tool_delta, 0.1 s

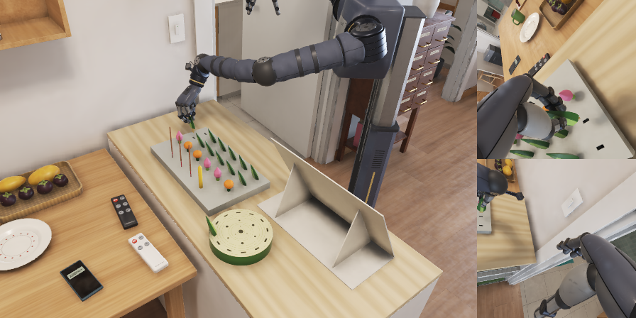R 109 504 1663, 0 100 0, -100 0 6, 96, tips 15 -12 123, 21 106 124, 4 106 125, -13 107 122, -28 104 102. L -181 834 1372, 18 98 -8, 81 -10 58, 6, tips 15 -36 125, 24 -56 126, 6 -57 125, -10 -41 61, -21 -40 55. Base. Camera 959, 1 60 80, 100 -2 0

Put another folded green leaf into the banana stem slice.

R500500500 L483501456500500502494t501495499i499503499m500501500r500500500l500500500 B500500500
